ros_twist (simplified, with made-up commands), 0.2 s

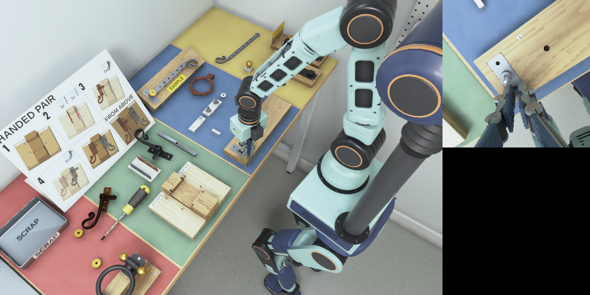R 308 98 43, -1 -1 -100, -22 -97 1, 8. Base. Camera -68 633 1045, 37 -41 -83, -74 -67 -1

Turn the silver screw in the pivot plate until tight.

twist: {linear: {x: 0.003, y: 0.009, z: 0.000}, angular: {x: 0.03, y: -0.01, z: -1.72}}
gripper: {position: 0.000}
cmd_vel: {linear: {x: 0.000, y: 0.000}, angular: {z: 0.00}}
